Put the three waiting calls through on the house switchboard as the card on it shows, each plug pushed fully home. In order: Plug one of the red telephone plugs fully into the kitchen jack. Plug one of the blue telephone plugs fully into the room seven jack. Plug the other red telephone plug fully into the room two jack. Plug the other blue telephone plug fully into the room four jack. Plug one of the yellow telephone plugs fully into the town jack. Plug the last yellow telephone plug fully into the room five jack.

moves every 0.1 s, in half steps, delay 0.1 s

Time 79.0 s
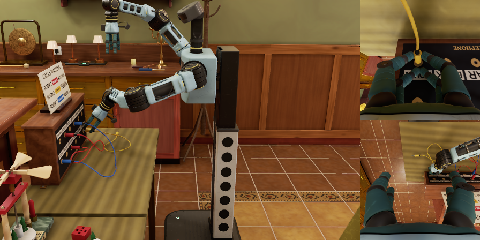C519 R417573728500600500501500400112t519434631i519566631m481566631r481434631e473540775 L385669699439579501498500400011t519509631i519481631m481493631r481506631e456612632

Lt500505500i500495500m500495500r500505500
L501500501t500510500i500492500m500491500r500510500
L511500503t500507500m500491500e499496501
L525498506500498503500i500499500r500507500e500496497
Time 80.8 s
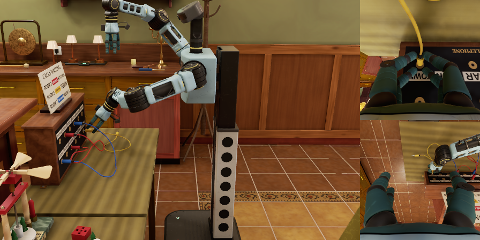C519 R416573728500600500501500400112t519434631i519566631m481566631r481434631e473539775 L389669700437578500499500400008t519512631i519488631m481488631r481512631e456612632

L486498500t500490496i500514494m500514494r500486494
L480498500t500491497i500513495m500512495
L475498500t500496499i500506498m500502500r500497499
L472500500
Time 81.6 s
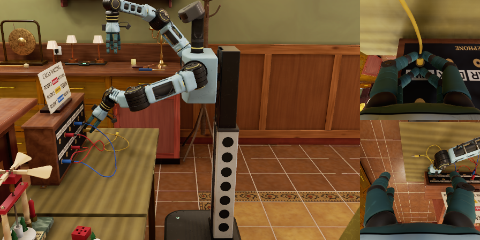C519 R418573728500600500501500400112t519434631i519566631m481566631r481434631e472540775 L385669700438578501499500400004t520510630i519489630m481492629r481506629e455612635

L482502498
hold
hold
L493500498t499497499i500505499r500499499
L501500499t500499500i500502500m500501500r500499500
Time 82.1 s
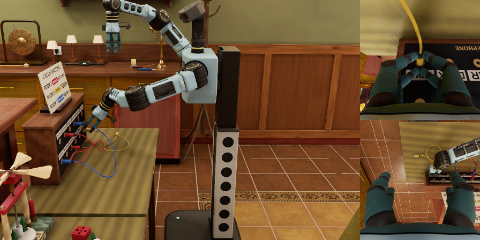C519 R417573728500600500501500400112t519434631i519566631m481566631r481434631e472540775 L385669700438579501499500400004t520510630i519489630m481492629r481506629e455612634

L504500499t500501500i500499500m500499500r500501500
L506496500t500503500i500497500m500496500r500503500
L517486500500508503500t500505500i500495500m500494500r500505500
L530474502500520503500t499509500i500491501m500492501r500509501
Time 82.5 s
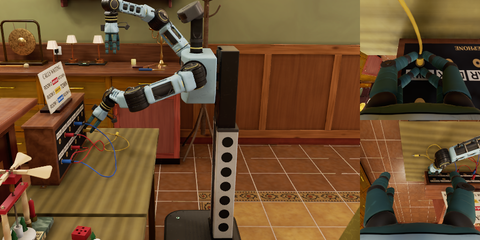C519 R416574728500600500501500400112t519434631i519566631m481566631r481434631e472540775 L386669700438578501499500400008t520512630i519488630m481490629r481508629e455612633

L544468508500538500500m500492502r500509502
L549468513500554500500t499504501i500496501r500508502
L551474520500564500500m500496501
L551480529500568500500e516474459
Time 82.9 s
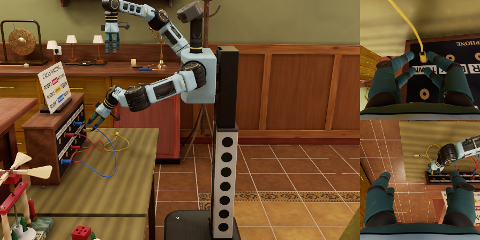C519 R416573728500600500501500400112t519434631i519566631m481566631r481434631e473539776 L393664702439578516475500403023t519520631i519481631m481483631r481517631e459609624

L548488537499568499500
L543494544499568499500m500499500r500501500
L542500549500568497500
L539502551501568499500
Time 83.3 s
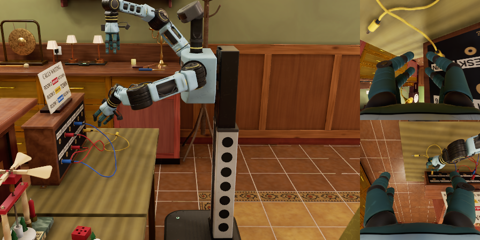C519 R416573728500600500501500400112t519434631i519566631m481566631r481434631e473539775 L401662709451578538438499421023t519519631i519481631m481481631r481519631e460605620

L536506551501568499500
L533510551500568500500
L532514550500568500500
L532518550500568500500
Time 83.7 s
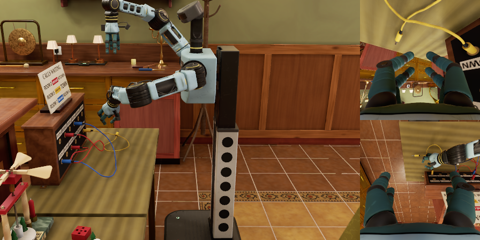C519 R416573728500600500501500400112t519434631i519566631m481566631r481434631e473539775 L407664719471579554412500453023t519519631i519481631m481481631r481519631e458604623

L530524549500568500500
L529528544500566500500
L524536536500552500500
L515538527501534501500
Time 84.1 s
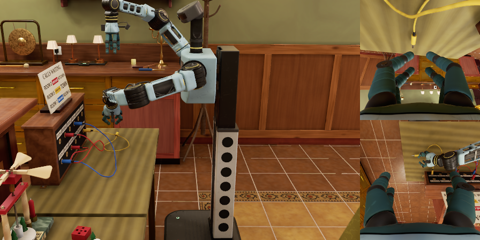C519 R416573728500600500501500400112t519434631i519566631m481566631r481434631e473539775 L413668727495579561400501491023t519519631i519481631m481481631r481519631e456610631

L510530516501518501500
hold
hold
hold
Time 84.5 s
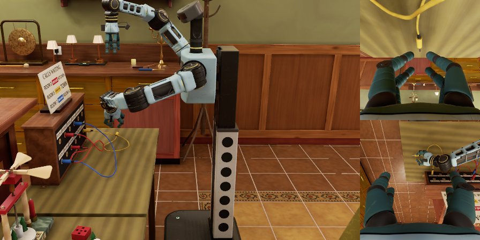C519 R416573728500600500501500400112t519434631i519566631m481566631r481434631e473539776 L414673730502578562400500503023t519519631i519481631m481481631r481519631e455613634

hold
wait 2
L503518511499496501500e497500511
L504540521499494501500e495510524
L504560527500492500500
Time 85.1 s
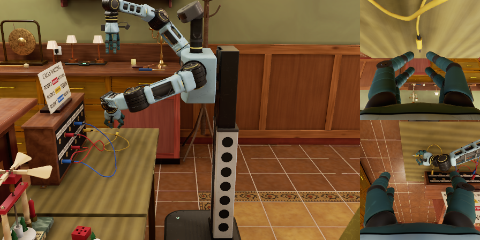C519 R416573728500600500501500400112t519434631i519566631m481566631r481434631e473539776 L414676731500579562400500501023t519519631i519481631m481481631r481519631e455613635

L504566527500492500500
L504556518
L504542510
hold
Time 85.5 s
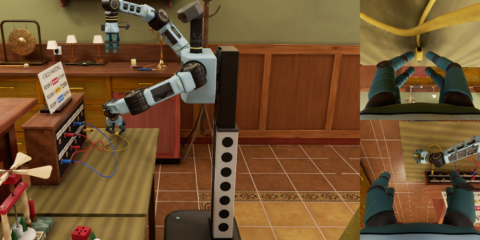C519 R416573728500600500501500400112t519434631i519566631m481566631r481434631e473539775 L414686735499579562400500497023t519519631i519481631m481481631r481519631e455618640

L503508500
hold
hold
Li500499500
hold
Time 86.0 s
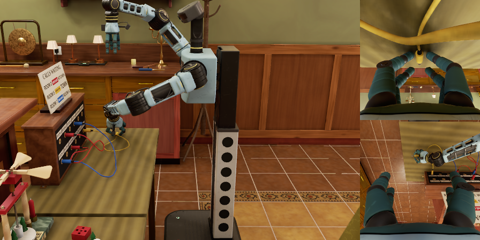C519 R416573728500600500501500400112t519434631i519566631m481566631r481434631e473539775 L414687735498579562400500497022t518519631i519481631m481481631r481519631e456619640

Lt500501500
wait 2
Lt500496500i500504501m500505500r500495500
hold
Lt500495500m500505500r500495500
Lt500495500i500505500m500505500r500495500
Lt500495500i500506500m500505500r500495500
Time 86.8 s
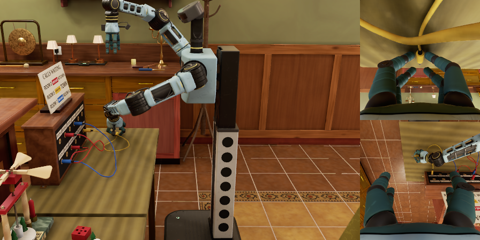C519 R417573728500600500501500400112t519434631i519566631m481566631r481434631e472540775 L415687735499579562400500497016t518515631i519483631m481485631r481515631e456619640

Lt500495500m500505500r500495500
Lt500499500m500505500r500495500
L499506501t500501500i500501499m500505500r500495500
Lm500505500r500495500
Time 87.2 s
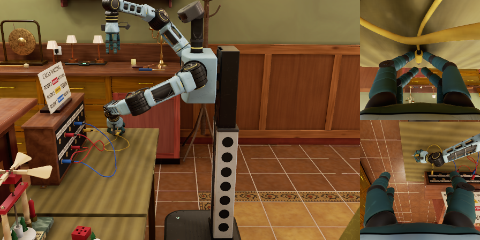C519 R417573728500600500501500400112t519434631i519566631m481566631r481434631e472540775 L415686735499579562400501497013t518512631i519483632m481491631r481509631e456619640

Lt500496498i500507497m500504498r500496498
Lt500490496i500517494m500512493r500488493
Lt500485493i500525489m500520488r500480488
Lt500485493i500527488m500521487r500479487
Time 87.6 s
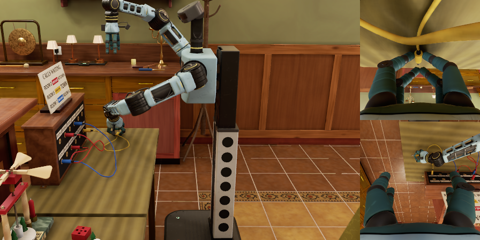C519 R417573728500600500501500400112t519434631i519566631m481566631r481434631e472540775 L415687735499579562400501497010t518510630i519483631m481494630r481506630e456619641

Lm500520488r500480488
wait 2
L499488499
L499470496499496501500
L495442483499480501500t500489496i500522491m500517491r500484491
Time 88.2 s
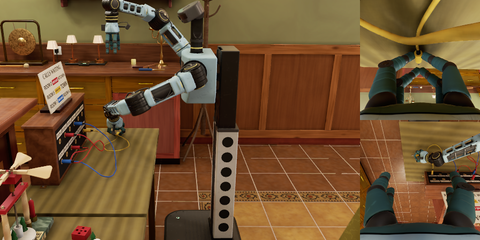C519 R416573728500600500501500400112t519434631i519566631m481566631r481434631e472540775 L415686735499579561400501497009t518509630i519484631m481495630r481505630e455618640

L495422466500462500500t500493497i500515494m500510495r500490495e498440443
L491416445501444501500t500494498i500513495m500507496r500493496
L488422431503434500500t500492497i500515495m500510495r500490495
L484432421501430499500t500490496i500517493m500513494r500487494
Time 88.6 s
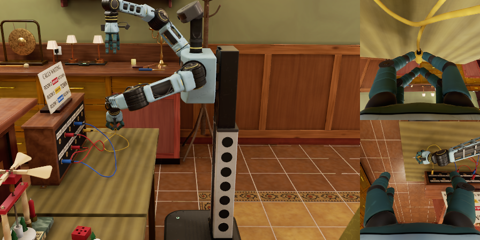C519 R416573728500600500501500400112t519434631i519566631m481566631r481434631e473539776 L412673728483579559404499473010t518511631i519485631m481494630r481506630e456607628

L483438413501428499500t500488495i500519492m500515492r500485492
L480442411500428500500t500487494i500522490m500517491r500483491
L481442409500426500500t500485493i500524489m500519489r500481489
L480442408500426500500i500525488m500520489r500480489
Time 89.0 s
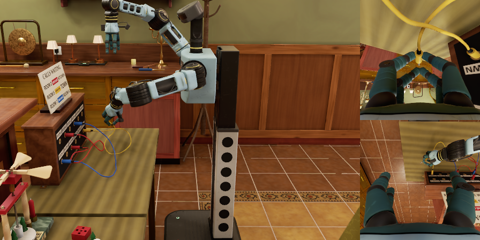C519 R416573728500600500501500400112t519434631i519566631m481566631r481434631e473539776 L408662712460579547424500435009t518510631i519485631m481495630r481505630e461602617

L481442406500426500500m500520488r500480488
L479444406499426499500
L477446408499426499500
L464452412499426499500e500478497
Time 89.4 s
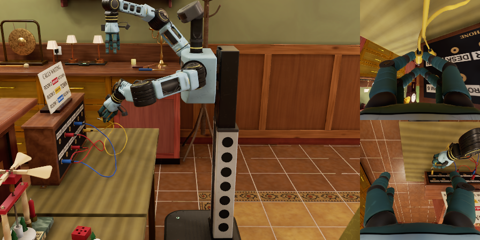C519 R416573728500600500501500400112t519434631i519566631m481566631r481434631e473539775 L404652695444579525460501408009t518510630i519485631m481495630r481505630e466600611

L454460419497430500500
L448474441497448500500
L451490467497468500500
L466498488
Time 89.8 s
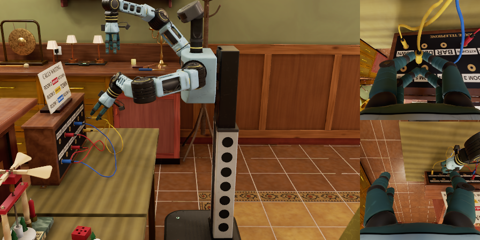C519 R416573728500600500501500400112t519434631i519566631m481566631r481434631e473539776 L396646682438579503496500400009t518510630i519485631m481495630r481505630e464597613

L486500497500494500500t500487494i500521490m500517491r500484491
Lt500489495i500519491m500514492r500486492
L503500500t500494498i500512496m500507497r500493497
hold
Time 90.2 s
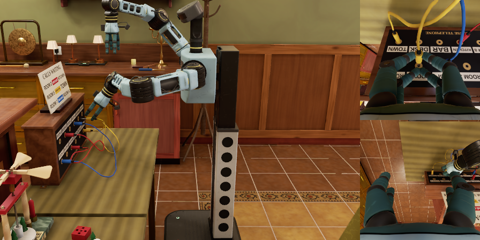C519 R416573728500600500501500400112t519434631i519566631m481566631r481434631e473539776 L393646681439579500500500400009t518510631i519485631m481495630r481505630e463597614

hold
Lm500508496r500492496
hold
hold
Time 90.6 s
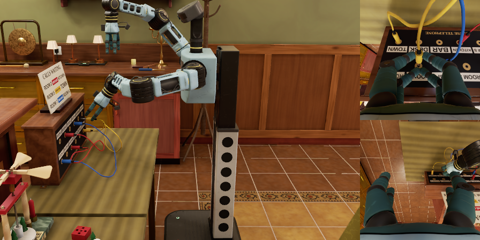C519 R416573728500600500501500400112t519434631i519566631m481566631r481434631e473539776 L393646681439579500500500400010t518511631i519485631m481494630r481506630e463597614

hold
hold
hold
hold
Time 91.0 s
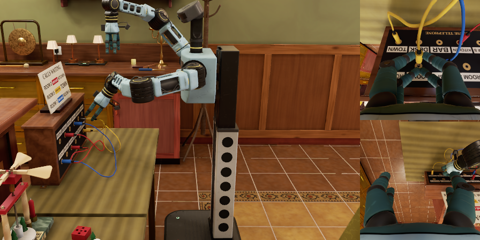C519 R416573728500600500501500400112t519434631i519566631m481566631r481434631e473539776 L393646681439579500500500400010t518511631i519485631m481494630r481506630e463597614

hold
hold
hold
hold
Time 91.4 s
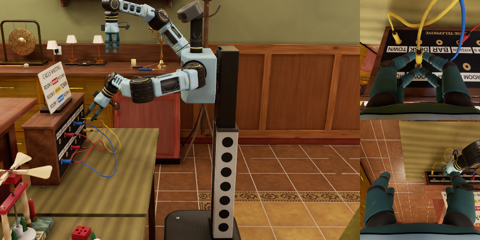C519 R416573728500600500501500400112t519434631i519566631m481566631r481434631e473539776 L393646681439579500500500400010t518511631i519485631m481494630r481506630e463597614

L493500501
L486500503
L477500503
L475498502
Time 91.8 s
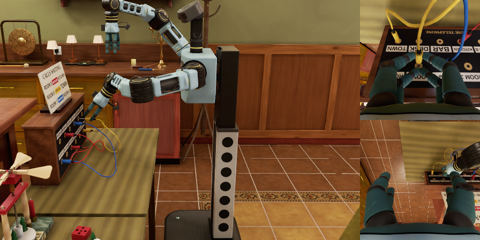C519 R416573728500600500501500400112t519434631i519566631m481566631r481434631e473539776 L391647681439579500500500400010t518511631i519485631m481494630r481506630e462598615

L470498501
L469498502
L476498501
Lt500492497i500513495m500509496r500491496
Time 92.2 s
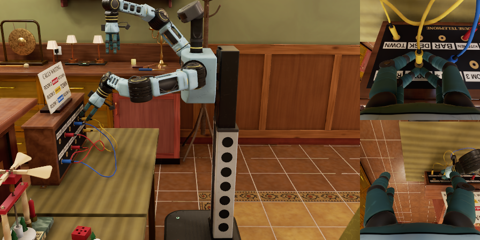C519 R417573728500600500501500400112t519434631i519566631m481566631r481434631e473539776 L386646681439579500500500400010t518511631i519485631m481494630r481506630e461598617

Lt500490496i500516493m500512494r500488494
Lt500489495i500518492m500514493r500486493
Lt500487494i500520490m500516491r500484491
Lt500490496i500516493m500513493r500487493
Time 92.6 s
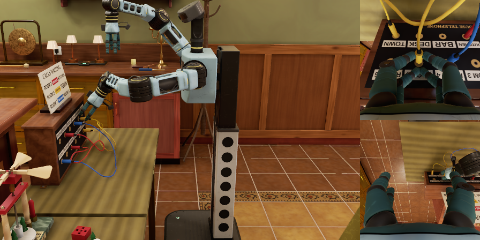C519 R417573728500600500501500400112t519434631i519566631m481566631r481434631e472539775 L385646681439579500500500400009t519510631i519485631m481494630r481505630e461598617

L499500501t500497499i500506498m500504498r500496498
L500500500t500502500i500499500m500499500r500501500
Lt500504500i500497500m500497500r500504500
Lt500505500i500495500m500495500r500505500
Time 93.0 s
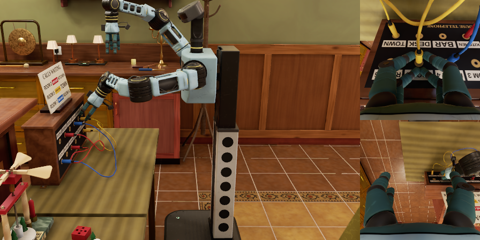C519 R416573728500600500501500400112t519434631i519566631m481566631r481434631e472539775 L385647681439579500500500400013t519513631i519483631m481493630r481507630e461598617

L504500501t500507500i500494500m500491500r500509500
L513500502500500503500t500504500m500491501r500508501
L525498503i500501500r500507501
L535498505499500504500i500503500
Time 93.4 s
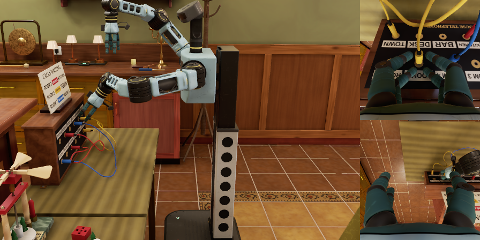C519 R416573728500600500501500400112t519434631i519566631m481566631r481434631e473539776 L386647681438578500500500400024t519518631i519479631m481484631r481516631e461598616

L528498503
Lm500499500
hold
Lm500499500
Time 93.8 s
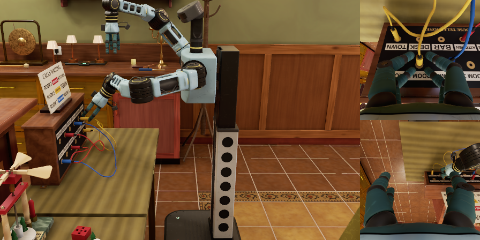C519 R416573728500600500501500400112t519434631i519566631m481566631r481434631e473539776 L390647682437578500500500400021t519518631i519482631m481483631r481517631e462598615

L503498503
hold
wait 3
Lt500496500i500505500m500505500r500495500
L499500501
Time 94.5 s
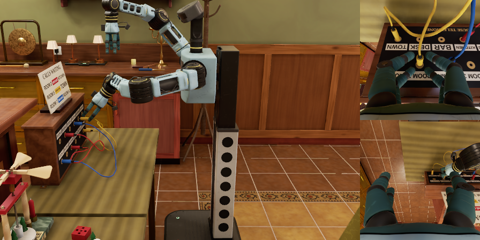C519 R416573728500600500501500400112t519434631i519566631m481566631r481434631e473539776 L390647682437578500500500400019t519518631i519482631m481483631r481517631e462598615

Lt500496500
L499498501t500496500i500505500m500505500r500496500
L499498501t499500500i500501500m500501500r500499500
L496498501t500495498i500509496m500509496r500491496
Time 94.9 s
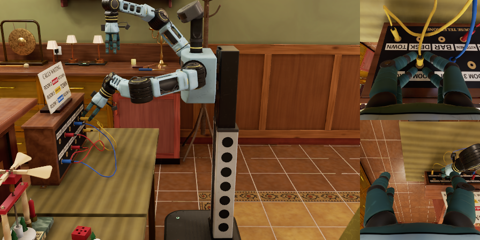C519 R416573728500600500501500400112t519434631i519566631m481566631r481434631e473539776 L389647682437578500500500400009t519513631i519488631m481488631r481512631e462598616

L490498501t500498500i500502500m500501500r500499500
L484498501t500495498i500508497m500508497r500492497
L479498501t500490496i500516493m500515493r500486493
L473500498t500494497i500509496m500508496r500492496
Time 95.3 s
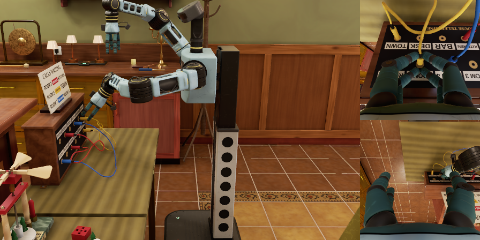C519 R417573728500600500501500400112t519434631i519566631m481566631r481434631e473539776 L388647682438578500500500400003t519511630i519491630m481494629r481506629e461598617

L469502500t500498499i500505498m500502499r500498499
L472502500
L480502500
hold
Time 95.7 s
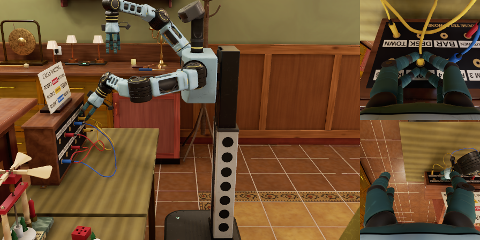C519 R417573728500600500501500400112t519434631i519566631m481566631r481434631e472539775 L385647682438578500500500400004t520511629i519491629m481493629r481507629e460598618

L482502498
hold
hold
hold
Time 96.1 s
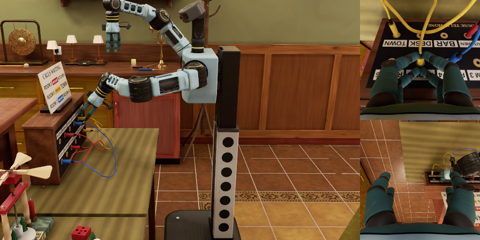C519 R417573728500600500501500400112t519434631i519566631m481566631r481434631e472540775 L385647682438579500500500400004t520511629i519491629m481493629r481507629e460598619

hold
hold
L494502497t499498500i500503500e503494494
L503500497t500499500i500501500m500501500r500499500
L504500499t500501500i500499500m500499500r500501500
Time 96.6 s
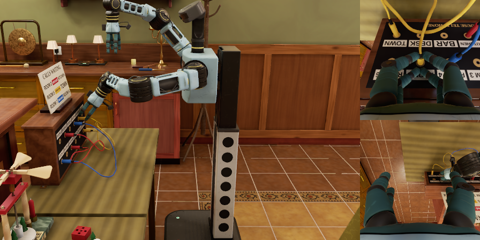C519 R417573728500600500501500400112t519434631i519566631m481566631r481434631e472540775 L385646682438578500500500400004t519511629i519491629m481493629r481507629e460598618

L506496497t500503500i500497500m500497500r500503500
L518486499t500506500i500495500m500495500r500505500
L535472499501500499500t500520501i500480501m500480501r500520501
L558458497500500492500t499530501i500468501m500468502r500532502
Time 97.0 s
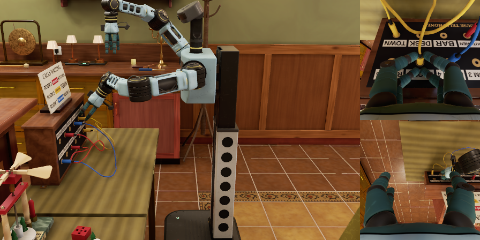C519 R416573728500600500501500400112t519434631i519566631m481566631r481434631e472540775 L386645682437578500500500400012t520516630i519487629m481490629r481510629e461597616

L576448493500500486500t499524501i500472501m500471501r500529501
L591448487499500482500m500480501r500520501
L596450482499500479500i500493500
L598456477499500479500m500496500r500504500e530470468
